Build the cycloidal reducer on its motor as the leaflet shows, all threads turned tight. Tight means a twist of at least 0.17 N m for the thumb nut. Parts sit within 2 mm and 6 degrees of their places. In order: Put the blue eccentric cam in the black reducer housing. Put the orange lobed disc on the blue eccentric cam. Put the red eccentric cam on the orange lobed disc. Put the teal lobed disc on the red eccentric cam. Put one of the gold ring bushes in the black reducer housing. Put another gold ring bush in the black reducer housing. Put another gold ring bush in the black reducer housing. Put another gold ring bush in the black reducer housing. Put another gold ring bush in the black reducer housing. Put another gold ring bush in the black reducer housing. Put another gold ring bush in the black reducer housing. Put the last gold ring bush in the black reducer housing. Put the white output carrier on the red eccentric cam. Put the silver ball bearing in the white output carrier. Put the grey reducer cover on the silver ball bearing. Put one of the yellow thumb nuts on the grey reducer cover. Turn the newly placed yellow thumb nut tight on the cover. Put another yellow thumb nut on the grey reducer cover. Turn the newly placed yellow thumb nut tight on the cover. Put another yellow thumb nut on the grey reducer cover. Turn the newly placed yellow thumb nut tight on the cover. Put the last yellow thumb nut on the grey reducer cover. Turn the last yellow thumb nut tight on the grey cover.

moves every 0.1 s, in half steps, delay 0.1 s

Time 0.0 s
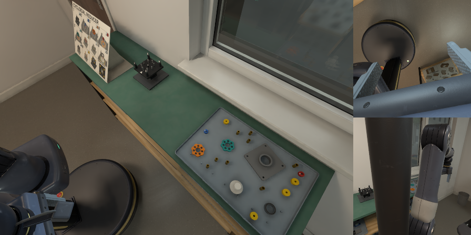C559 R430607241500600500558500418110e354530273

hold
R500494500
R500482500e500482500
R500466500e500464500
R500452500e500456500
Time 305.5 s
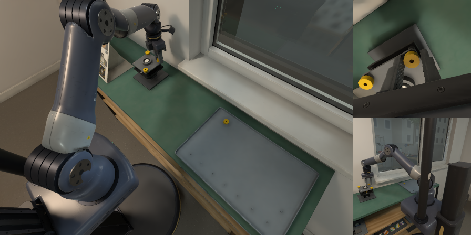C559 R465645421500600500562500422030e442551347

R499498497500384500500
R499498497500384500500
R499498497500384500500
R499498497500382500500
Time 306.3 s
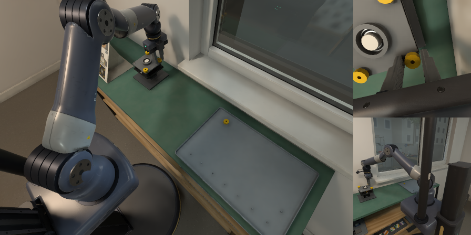C559 R464646421500600500566500576030e442551347

R499496494500384500500
R501496496500384500500
R501498496500392500500
R501498496500432500500
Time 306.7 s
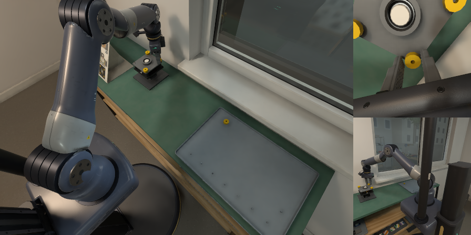C559 R464645420500600500484500599030e442551347

R499498497500476500500
hold
hold
R501498498500550500489
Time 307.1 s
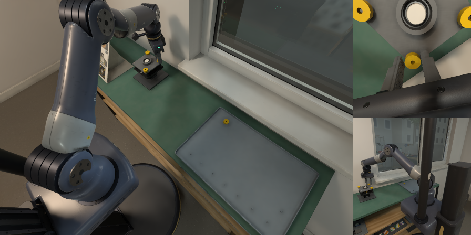C559 R464646420500600500465500594030e442551347

R501498498500598500500
R501498498501616498500
R499498497501618498500
R499498497500616500500
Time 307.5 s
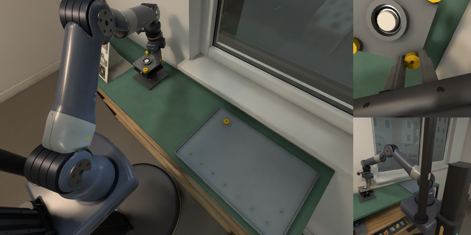C559 R464646421500600500533500594024e442551347

R501498496502616501494
R501498496500616500500
R501498496500616500500
R501498496500616500500
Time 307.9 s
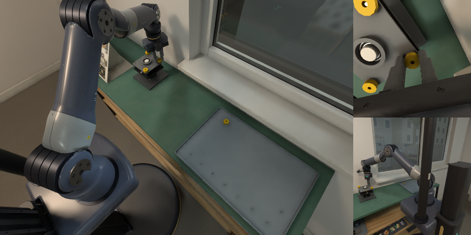C559 R464646421500600500594500535024e442551347

R501498496500616500500
R501498496500616500500
R501498496500616500500
R499498494500616500500
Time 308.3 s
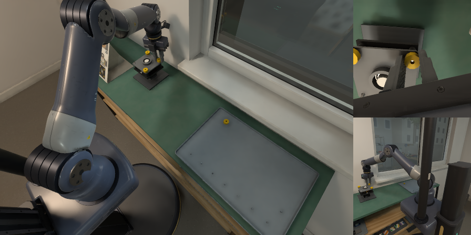C559 R465646421500600500587500450024e442551347

R499498494500616500500
R499498494500618500500
R499498494500618500500
R499498494500616500500
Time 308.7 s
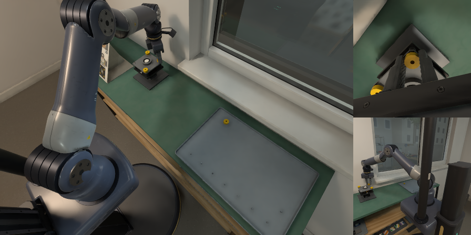C559 R465646421500600500517500402024e442551347

R499498494500618500500
R498498496500616500500
R498498496500616500500
R498498496501616498500
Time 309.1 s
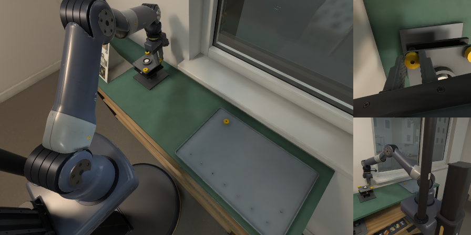C559 R465646420500600500435500424024e442551347

R498498496501610498510
R498498496500566500506
R499496497500514500500
R501498498500454500500
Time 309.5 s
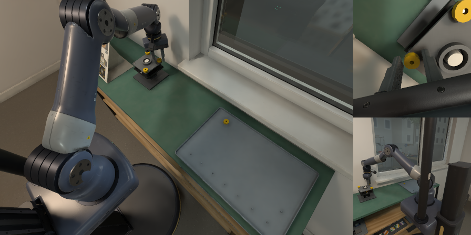C559 R464646420500600499403500476030e442551347

R501498498500408500500
R501498498500388500500
R501496498502386501500
R499498497502384501500
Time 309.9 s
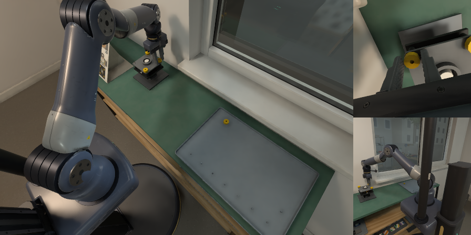C559 R465646421500600499439500421030e442551347

R501498498500384500500
R499498497500384500500
R499498497500386500500
R499496497500384500500
